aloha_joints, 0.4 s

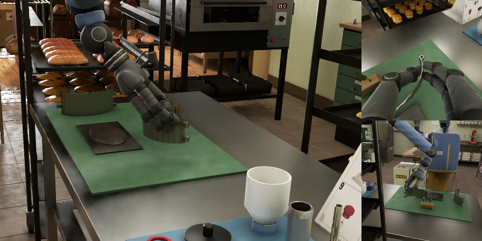R joints 123 31 -136 119 -78 -24 -51, 797 -347 100, 51 -47 -72, -71 -71 -4, 0, tips 0 -8 176, 15 10 177, -15 12 178. Torso joints 618. Camera 148 -1362 495, 53 79 -31, 84 -55 4
[2.155, 0.539, -2.367, 2.076, -1.369, -0.427, -0.884, 0.00, 0.000, -0.008, 0.176, 0.015, 0.010, 0.177, -0.015, 0.012, 0.178, 0.618]

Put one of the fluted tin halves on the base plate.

[2.190, 0.382, -2.358, 2.188, -1.423, -0.268, -0.566, 0.00, 0.000, 0.012, 0.165, 0.015, -0.004, 0.171, -0.015, -0.005, 0.170, 0.619]
